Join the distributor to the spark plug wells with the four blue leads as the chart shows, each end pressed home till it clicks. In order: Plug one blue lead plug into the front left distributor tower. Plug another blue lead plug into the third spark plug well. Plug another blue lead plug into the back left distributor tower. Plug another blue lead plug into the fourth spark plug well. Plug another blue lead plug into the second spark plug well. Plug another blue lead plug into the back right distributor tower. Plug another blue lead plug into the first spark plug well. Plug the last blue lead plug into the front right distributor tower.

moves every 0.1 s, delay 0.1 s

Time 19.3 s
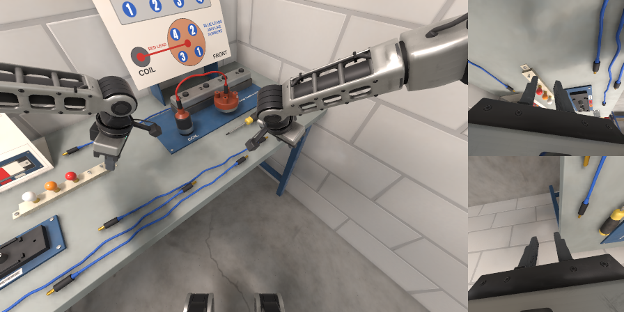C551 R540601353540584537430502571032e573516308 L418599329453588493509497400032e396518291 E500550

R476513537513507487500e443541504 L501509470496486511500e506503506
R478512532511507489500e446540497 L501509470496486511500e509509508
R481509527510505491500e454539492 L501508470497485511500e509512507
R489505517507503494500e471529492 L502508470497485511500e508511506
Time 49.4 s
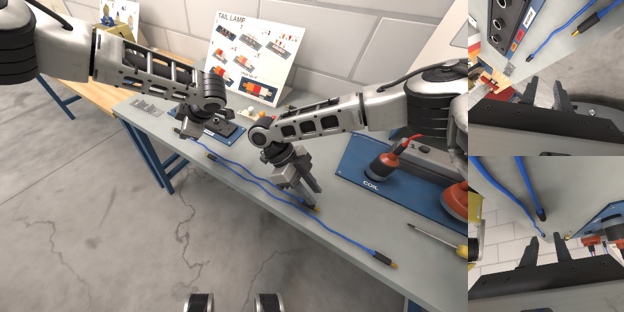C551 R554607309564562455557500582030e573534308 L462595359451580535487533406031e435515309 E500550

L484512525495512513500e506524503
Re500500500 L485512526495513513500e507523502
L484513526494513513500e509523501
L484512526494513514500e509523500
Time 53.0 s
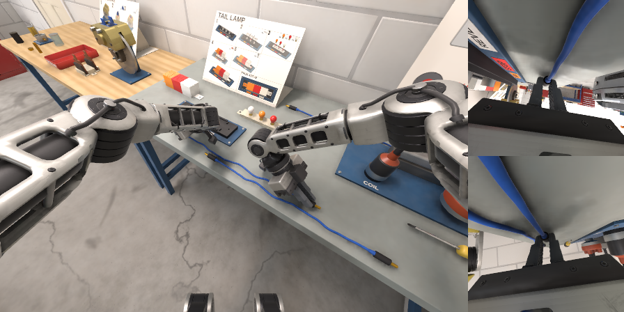C551 R554617310564562455557500582013e570541308 L447617385436561545442500418013e449547307 E500550

R497469503505500507500 L503472497496500494500
R496462503507501511500 L503465498493500490500
R495460504509501513500 L503462497491500487500e476466504
R494463509511502513500 L503463496490500486500
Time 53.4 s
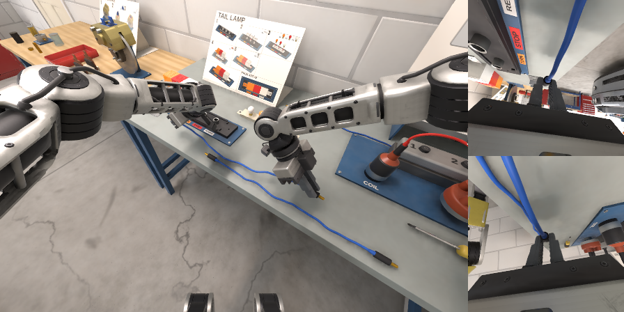C551 R553603311556573461558500582013e578530307 L448604384443572540442500418013e441537309 E500550

R491468515512503513500 L504466494490499486500
R488475524512505512500 L503472491491498485500
R485481531513506510500 L503476488492497485500
R484484535514508509500e501487498 L502479486492496485500
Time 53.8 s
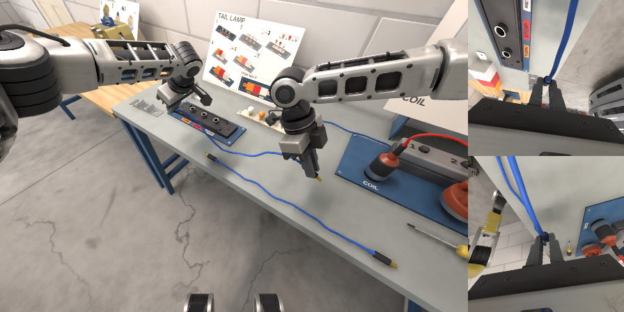C551 R549591319539588472563497578013e588520303 L450591381460587529444502417013e431526309 E500550

R483485536514508510500 L503480486492496485500
R483485537514508510500 L504480485492496485500
R484485537514508509500 L504480485492496485500
R484484537515508509500 L504479485493496484500
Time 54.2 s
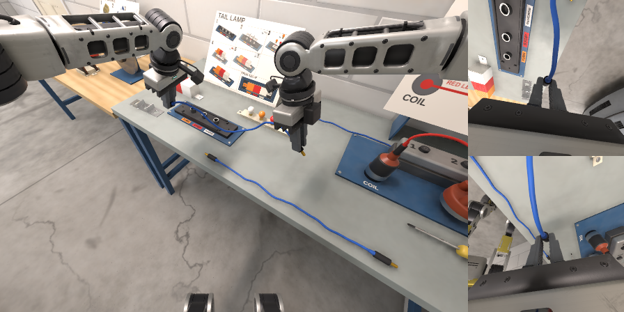C551 R542584335524596487572491568013e588516303 L451582374479596517449504414013e423521307 E500550

R483484537515508510500 L503479485493496485500
R484485536514507510500 L503480486493497485500e485493493
R486486533512507508500 L503482487493497487500
R489489525509505506500e497495500 L503486490494497490500
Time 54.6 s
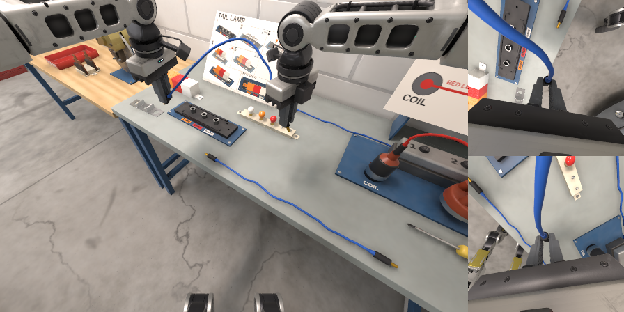C551 R535577350510599506581489558013e587514303 L453573368500600506455506411013e415519304 E500550

R493493516507503504500 L502490494496498493500
R497497508504502502500 L501495497
R499499503501501501500
L500500500500500500500
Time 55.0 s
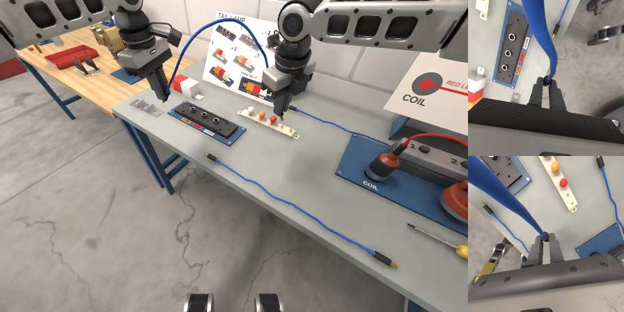C551 R532575356505599514584488553013e585513304 L453570366509600501458505410013e413518302 E500550

hold
R500500499
B500500495
B500500486
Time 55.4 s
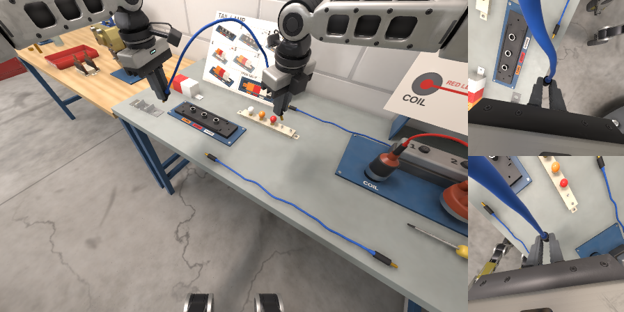C551 R532575356505599513584489553013e585513304 L453570366509600501458505410013e413518302 E500550

B500500475
R502500500 L501500500 B500500466
L501500500 B500500457
L501500500 B500500448
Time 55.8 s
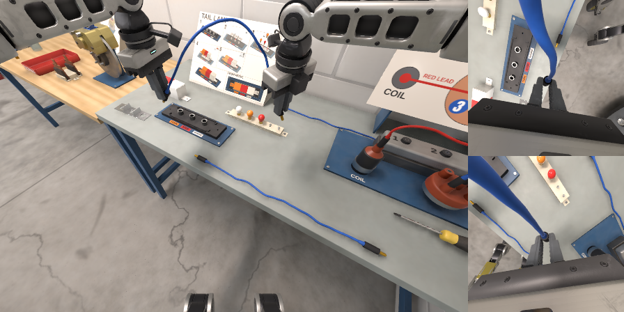C551 R532575356505599513584489553013e584513305 L453570366509600501458505410013e412518301 E500550

B500500441
L501500500 B500500434
R501500499 L501500500 B500500428
B500500424
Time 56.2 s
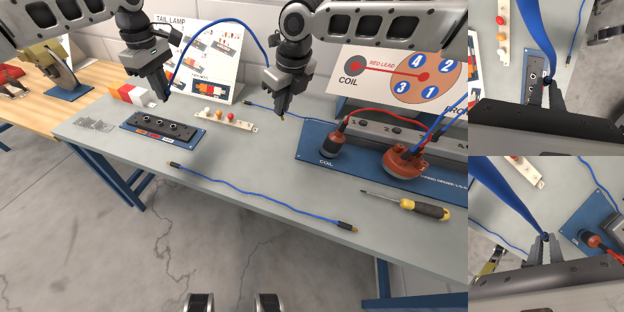C551 R532575356505599513584489553013e583513306 L454570366509600501458505410013e411518300 E500550

B500500421
B500500419
B500500418
L501499500 B500500418
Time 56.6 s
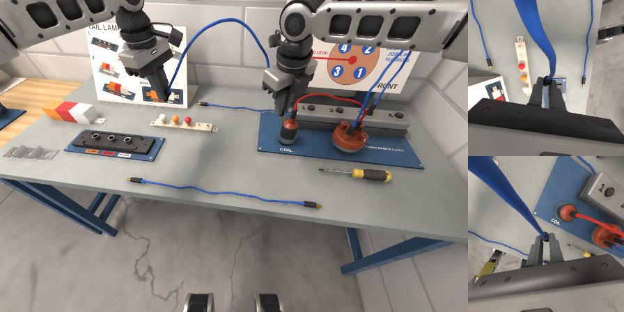C551 R533575356505599513584489553013e583513306 L454570366509600501458505410013e411518300 E500550

B500500420
B500500423
B500500428
L499500500 B500500433
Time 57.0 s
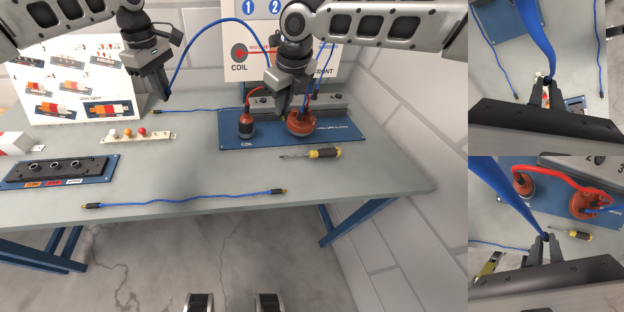C551 R533575356505599513584489553013e584513306 L454570366509600501458505410013e411518300 E500550

B500500440
R499500500 B500500447
B500500456
B500500465
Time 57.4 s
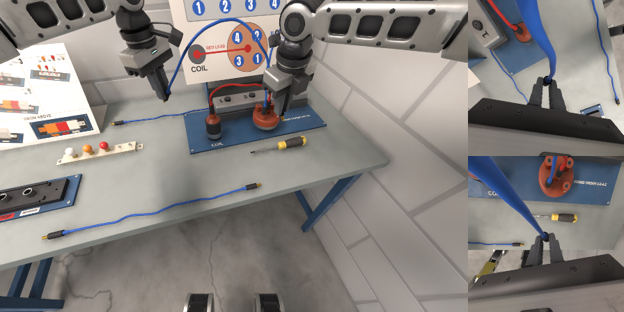C551 R532575356505599513584489553013e584513305 L454570366509600501458505410013e412518301 E500550

R499500500 L499500500 B500500475
B500500484
R498500501 L498500499 B501500493
B510500493
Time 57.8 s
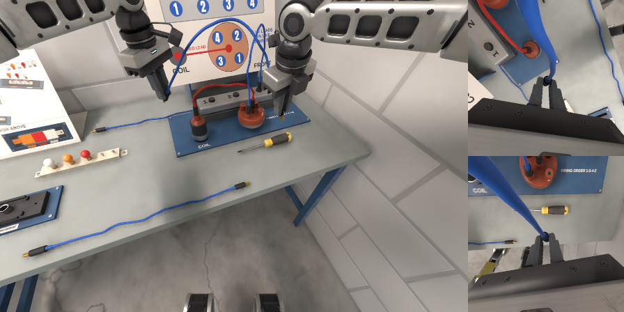C551 R532575356505599513584489553013e585513304 L453570366509600501458505410013e413518302 E500550

B525500487
R501501502 B540499477
R502502502 B551499471
L501501502 B556498468
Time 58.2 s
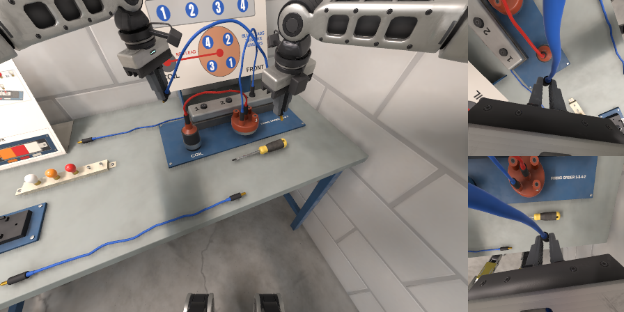C551 R532575356505599514584488553013e584513302 L453570366509600502458505410013e412518299 E500550

B554498469
L501500500 B547499472
B535500479
B519500488
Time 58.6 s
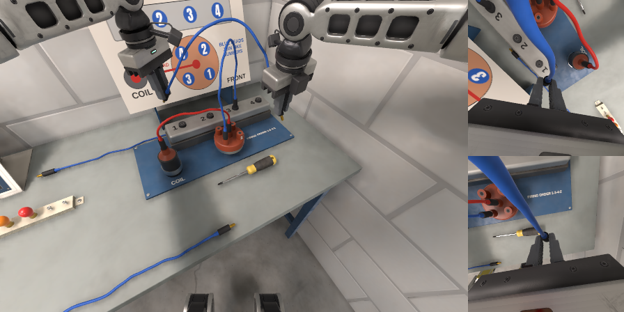C551 R532575356505599513584489553013e585513302 L453570366509600501458505410013e412518299 E500550

L498499498
hold
hold
hold
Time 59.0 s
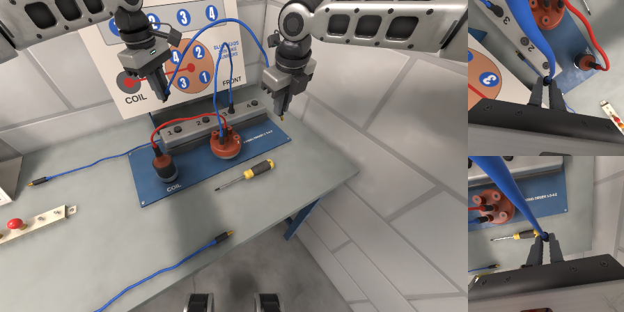C551 R532575356505599513584489553013e585513304 L453570366509600502458505410013e413518303 E500550

hold
hold
hold
hold
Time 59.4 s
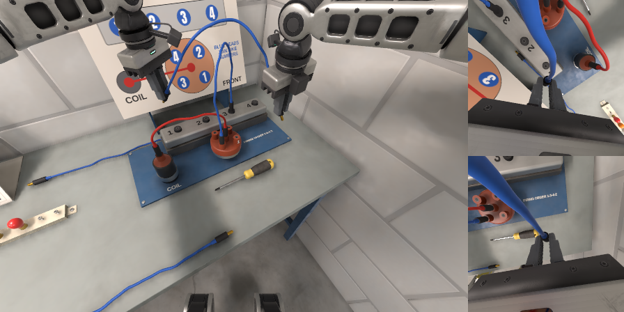C551 R532575356505599513584489553013e585513304 L453570366509600501458505410013e413518302 E500550

hold
R498498506502501501500 L504499499499499498500
R496497515505503503500 L510498498497499494500
R493495526509505506500 L518497497495498490500
R491493535512506508500 L524496496494496487500
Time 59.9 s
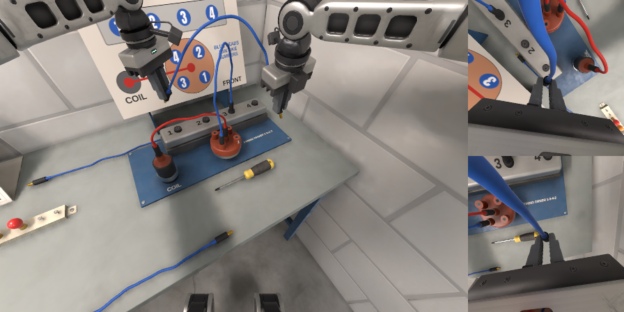C551 R531574359503599516585489551013e585514304 L455569365513599500459505409013e413519303 E500550

R490490541514507510500 L528495496493496485500
R489489543515508510500 L529494496493496483500
R489489544515508510500e490503504 L530494495492496483500
R489490544515508510500e487502505 L530494495492496483500
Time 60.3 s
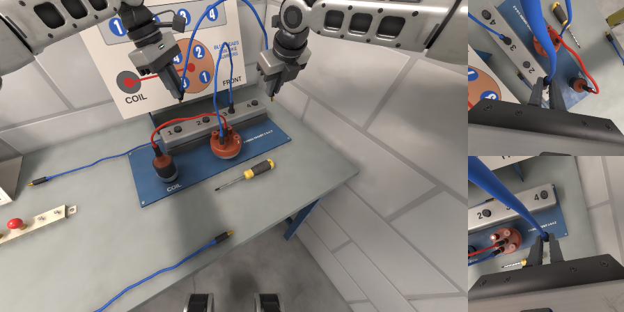C551 R528571373494595532591491541013e582516305 L465568364530595492464504407013e416522304 E500550

R489492543515508510500 L528497496493496484500
R490497540514507509500 L526502496494496486500
R492508533511505507500 L522513496495497490500e503513501
R494521526507504505500 L519525496497499494500e504513501
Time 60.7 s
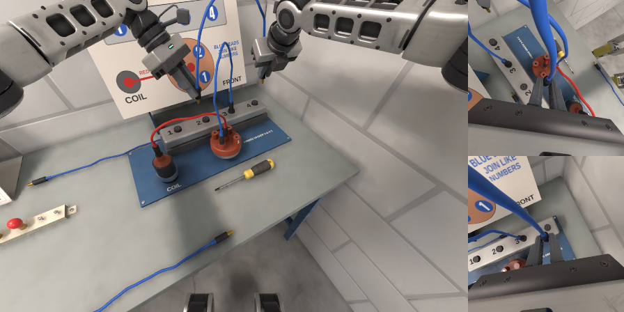C551 R523567393486583554596498528013e576518307 L478566362555582485471501404013e418527305 E500550

R496532518 L514534497e504517500
R497538512 L510537497
R498536507 L506534498
R498530504 L503528499500500500500
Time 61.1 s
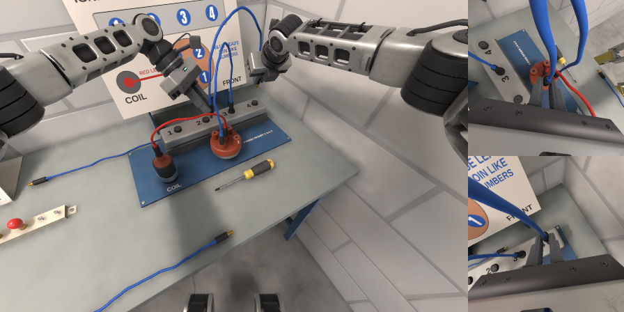C551 R521579402484579560597501525013e569527309 L485579360559579483472500404013e420534305 E500550

R500520502 L501519500
R500512500 L500511500
R500505500 L500505500
hold
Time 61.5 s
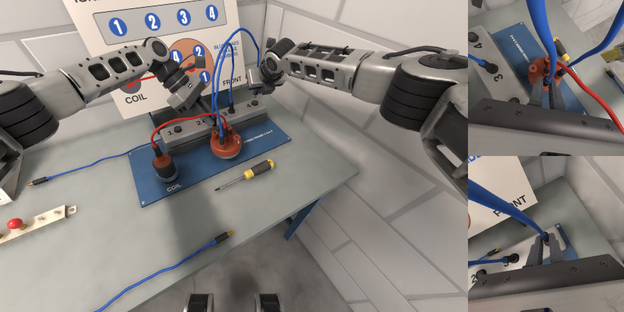C551 R521589403484579560597501525013e566533309 L486588360559579483472500404013e421539305 E500550

hold
hold
hold
R500501499 L500501500
R500503499 L500503499
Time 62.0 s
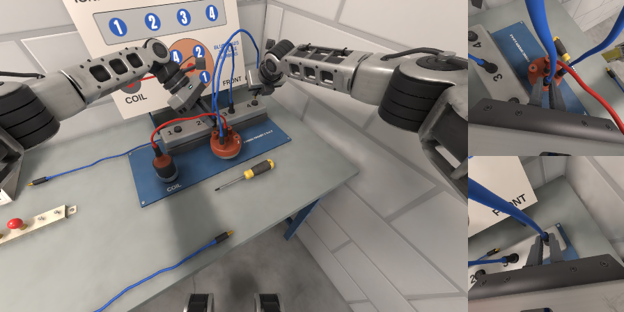C551 R520589403484579560597501525013e566533310 L486589360559579483472500404013e421539305 E500550

R501506499 L500505499
R501508499501500500500 L500507499
R500509500 L500509500
R500509500 L500509500500500499500
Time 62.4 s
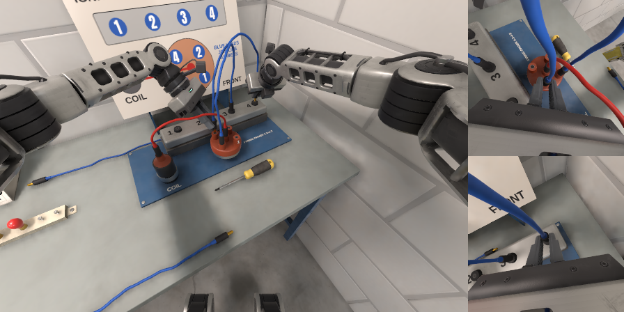C551 R521592402484578560597500525013e567534309 L486591360559579483472500404013e421540305 E500550

R500507500 L500508500
R500506500 L500507500
hold
hold
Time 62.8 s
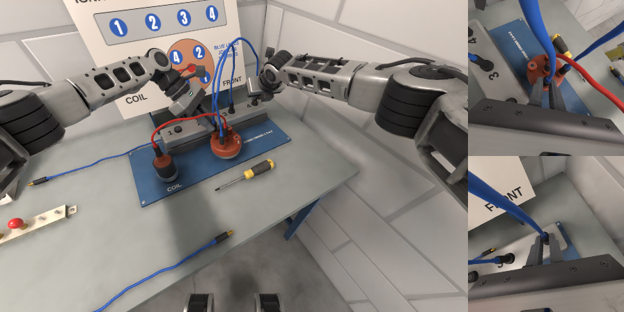C551 R521594403484578561597500525013e566536310 L486593360560578483472501404013e422542305 E500550

hold
R500503500
L500505500
L499510500500498501500
R500503500 L498515501500497502500
L497518501500497503500
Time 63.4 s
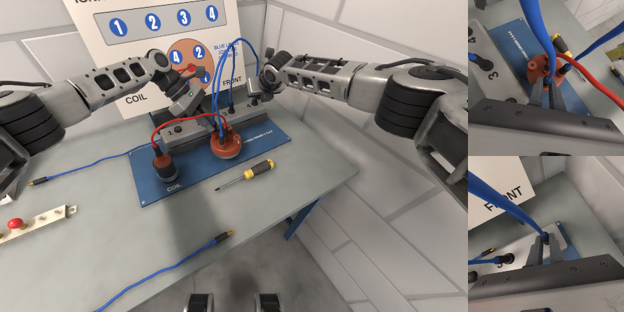C551 R521594403484578561597500525013e566536310 L486594360561578484473501404013e421543305 E500550

L497522501500497504500e500503499
L497523501500497504500
L497523501
L497523501
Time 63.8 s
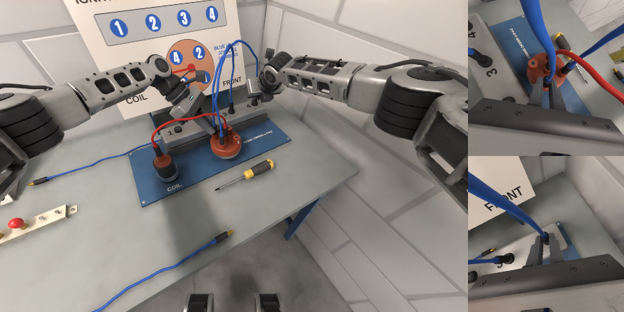C551 R521595403484577561597500525013e566536310 L486596361561578486476501403013e421543305 E500550

L497524501501501504500
L496524500500504505500
L496524500500505505500
L496524501500506505500
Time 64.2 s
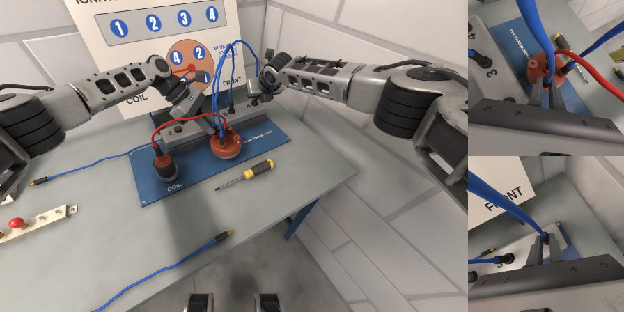C551 R521595403484577562597500525013e566536310 L486596361561577485474501403013e422543305 E500550

R500504500 L497523501501505505500
R500507499498499499500 L497517501501501504500
R500511498497498499500 L497512501500497504500
R501515498497497499500 L498506500500496503500
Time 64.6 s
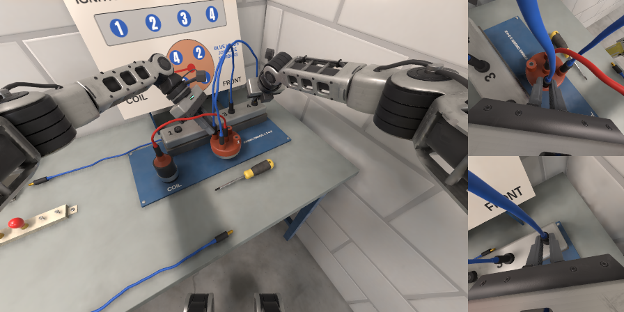C551 R520595403484577562597500525013e566536310 L486596361560577480468501405014e425543306 E500550

R501516498497497499500 L499501500500496502500
R501517498497498499500 L500498500
R501516497497498499500 L500497500
R501517497497500499500
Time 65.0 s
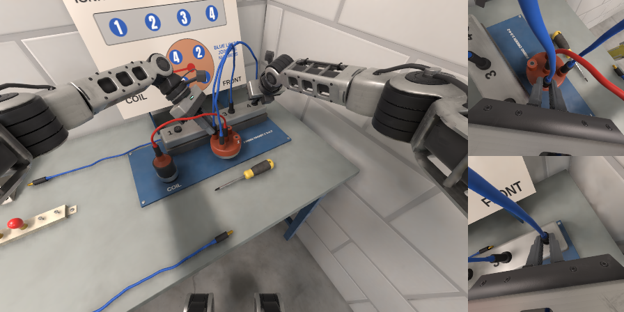C551 R521597403482578560596500529013e566538309 L486596360560578483472501404014e422543305 E500550

R501518497496502499500 L500497500499500500500
R501519497496504499500 L500498500
R501519497497506499500e491502501 L500500500
R501519497497507499500
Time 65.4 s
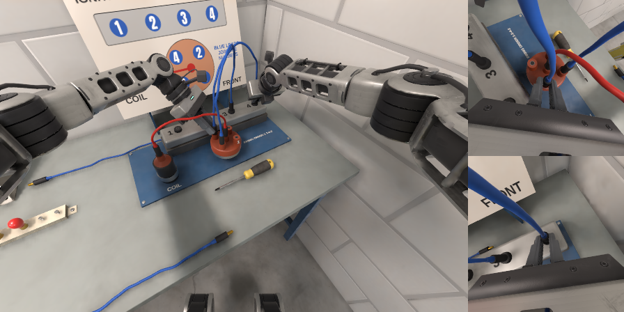C551 R521597403483578561596500527013e565538310 L486596360560579484473501404014e422543305 E500550

R501518497496506499500
R501514497496502500500
R501510497496498500500
R500506498497497500500
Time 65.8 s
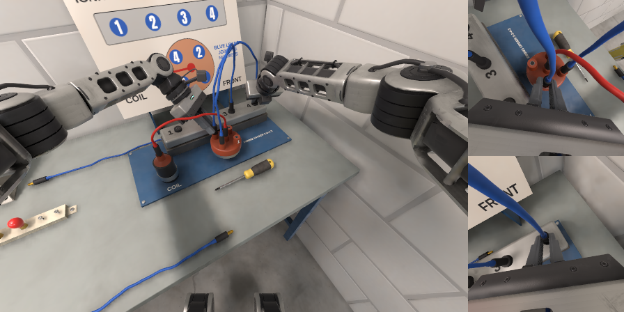C551 R521596403487577562598500521013e565536310 L486596360560578484473501404014e422543305 E500550

R500502499498497499500
R500500499
R500498499499499500500
hold
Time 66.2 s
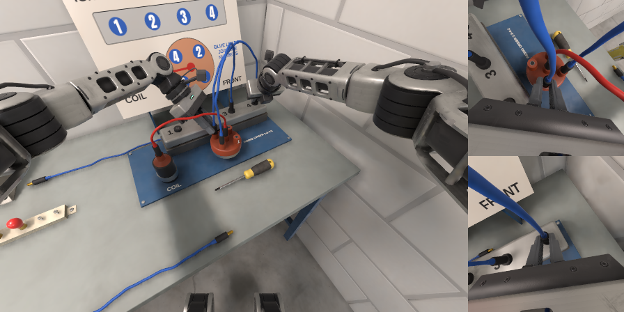C551 R521596403485578561597500524013e565536309 L486596360560578483473500404014e422543304 E500550

hold
R500499499
R500501499
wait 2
R500501499499500500510 L500500500500500501506
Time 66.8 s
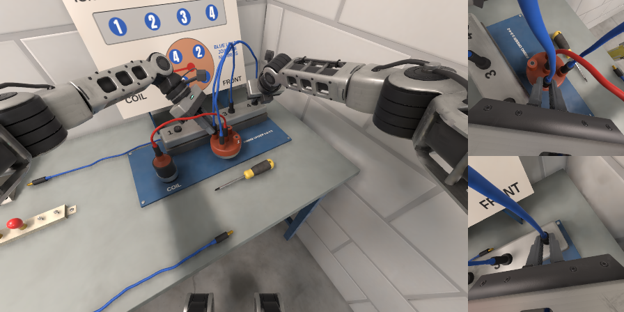C551 R521596403484578561597500525013e565536309 L486596360560578483473500404014e422543305 E500550

hold
L500500500500500500510
L499500500500500500507
R500499500
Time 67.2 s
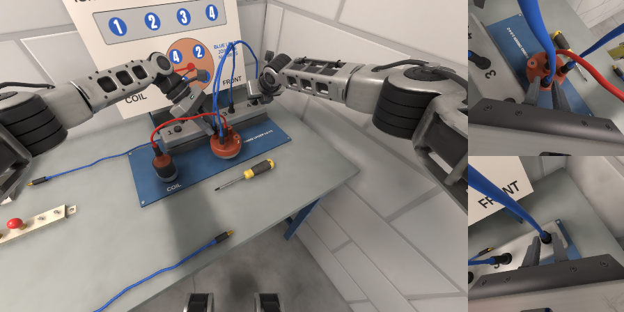C551 R521597402484579560597501525023e565536309 L486596360560578483473500404024e422543305 E500550

hold
R501497498 L500499500500500500503
R502493494 L498498501
R503485490 L495493501
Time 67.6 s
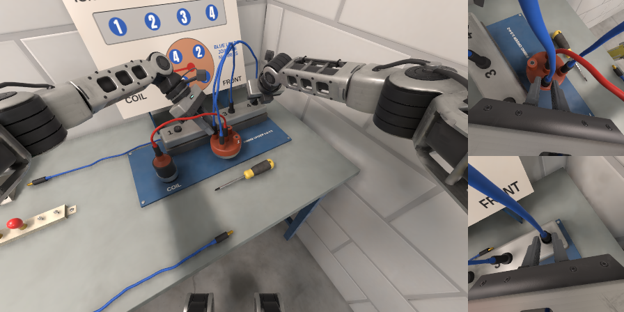C551 R521596402484579560597501525023e566536309 L485595360559579483473500404024e422543305 E500550

R504476486 L491487502
R504471483500499499500 L488481503
R504470482499498498500 L486476504e493484501
R503476481497497496503 L485474504500500501500
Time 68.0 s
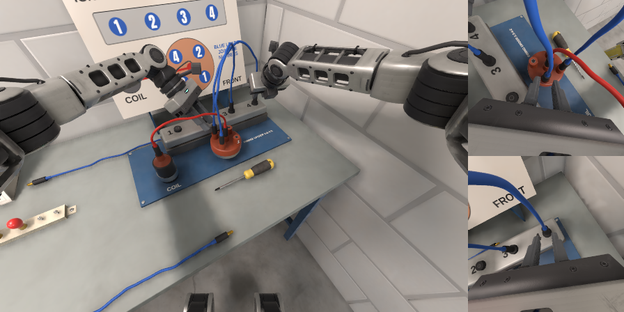C551 R522587396484578560597500525023e575529308 L482590361559579483473500404024e420541304 E500550

R501486478494495493500 L483475502500500502500
R500497476492492490500e503486498 L480481498501499505500
R500503474491490488500 L475491494501498509500
R500505473491490487500 L470500492501498512503
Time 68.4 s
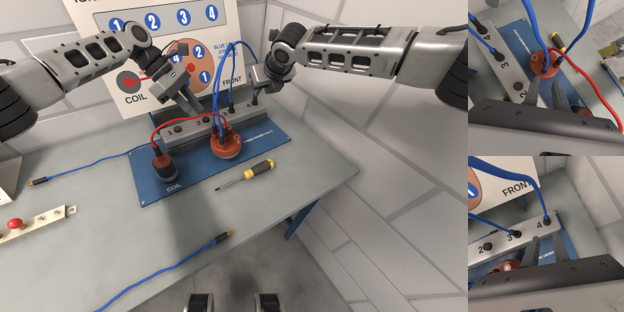C551 R523581387488584553594493532026e579522307 L475581361557581484473500404024e416534304 E500550

R500506473491490487500 L466506490501497513500
R500506473491489487500 L465507490501497514500
R500506472491489487503 L464507489501497515500
R501506473491490487500 L465507489501498515500
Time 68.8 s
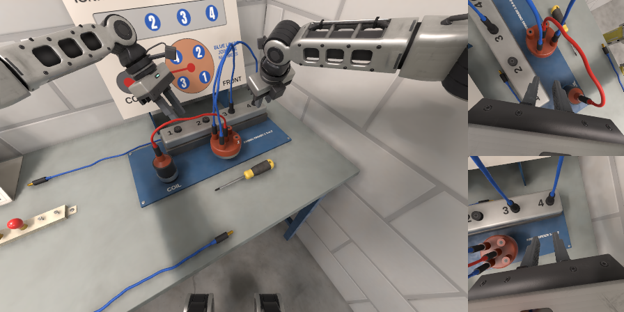C551 R523583376498591541585481548026e578520307 L461582358541590488478497403027e407531299 E500550

R501505473491490487500e491492502 L464507489501497515500e484490490
R501505473491490487500e490492502 L464508489501497515503e486490490
R501505473491490487500e490495502 L464507489501497515500e487492490
R501505473491490487500e490496502 L465507489501497515500e489493490
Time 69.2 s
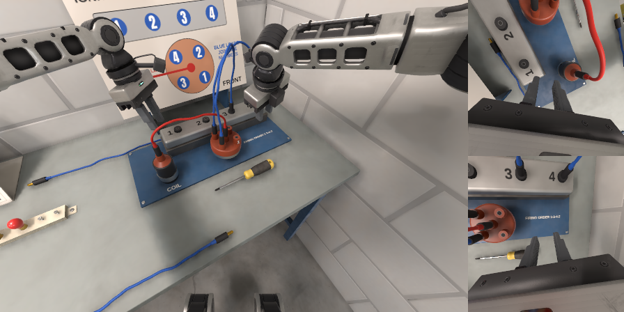C551 R523585364510595529572473563029e575517308 L445585353521597491483494402030e400527295 E500550

R501504474491490487500e489497502 L464506489501497515500
R501504474491490487503e488497502 L464506488501498515500
R501505473490490487500e487498502 L464506488501498515500
R501504474491490488500e487498502 L466505489501497514500
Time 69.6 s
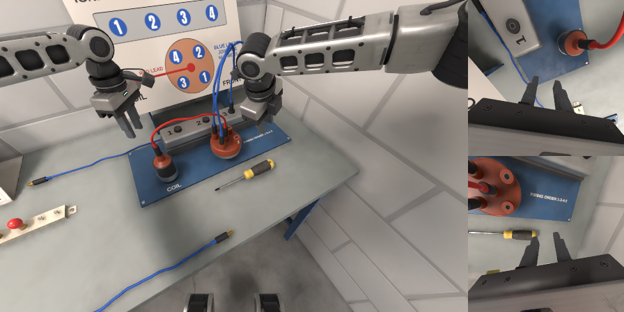C551 R524587353525595519556469577031e571515308 L430588348499600493489493401030e394524290 E500550

R501503475492491488500e486498502 L467505490501497514500
R501503480493492490500 L472504491501498512500
R501502486495495493500 L480503493500499509500
R501502491497497496500 L489501496500499505500
